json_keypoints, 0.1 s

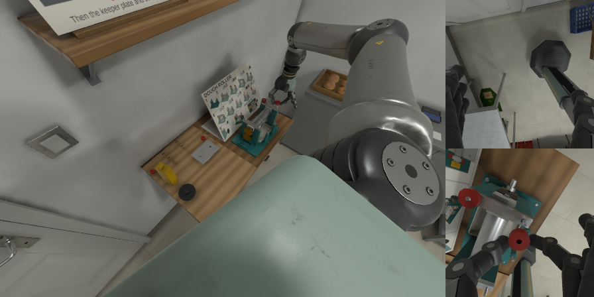R 479 -664 206, 0 1 -100, -70 -72 -1, 20, tips 0 -21 145, 23 78 145, 0 17 146, -23 87 141. L 294 468 578, 0 -2 -100, 0 -100 2, 126, tips 0 76 145, 23 -74 147, 0 -74 147, -23 -74 147. Base. Head -36 56. Camera 111 -43 766, 45 -32 -83, -59 -81 0
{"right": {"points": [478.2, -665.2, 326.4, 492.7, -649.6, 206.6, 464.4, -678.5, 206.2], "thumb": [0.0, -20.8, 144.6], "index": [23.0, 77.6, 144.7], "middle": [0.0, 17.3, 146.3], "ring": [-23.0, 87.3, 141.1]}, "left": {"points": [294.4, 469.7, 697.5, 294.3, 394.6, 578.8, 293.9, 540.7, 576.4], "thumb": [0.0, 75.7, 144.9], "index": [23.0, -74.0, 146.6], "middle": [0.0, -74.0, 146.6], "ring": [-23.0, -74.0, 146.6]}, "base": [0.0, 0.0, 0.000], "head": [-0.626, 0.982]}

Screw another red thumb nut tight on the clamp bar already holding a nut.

{"right": {"points": [481.0, -677.0, 317.9, 489.9, -668.1, 197.9, 472.4, -686.5, 197.9], "thumb": [0.0, -11.0, 141.6], "index": [23.0, 77.7, 144.7], "middle": [0.0, 2.4, 141.2]}, "left": {"points": [294.2, 469.7, 697.5, 294.2, 394.6, 578.8, 293.8, 540.7, 576.3]}, "base": [0.0, 0.1, 0.000], "head": [-0.623, 0.981]}
